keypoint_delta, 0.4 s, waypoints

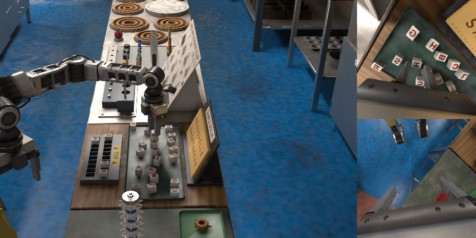R -385 790 1002, 0 100 0, 62 0 78, 110. L -71 969 1567, 0 100 1, 50 1 -87, 35. Base. Camera 1020, 1 51 86, 100 -2 0

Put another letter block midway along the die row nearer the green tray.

R500500500 L499518501502500498502501498 B500500500
